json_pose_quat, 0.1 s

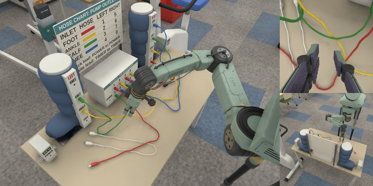R 688 57 160, 27 7 -96, 28 -96 1, 27. Base. Camera 340 479 913, 37 -54 -76, -81 -58 2
{"arm": {"position": [0.688, 0.057, 0.160], "rotation": [0.016, -0.980, -0.143, -0.140], "gripper": 0.027}, "base": [0.000, 0.000, 0.000]}

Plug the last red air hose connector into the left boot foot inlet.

{"arm": {"position": [0.664, 0.118, 0.156], "rotation": [0.032, -0.962, -0.236, -0.132]}}
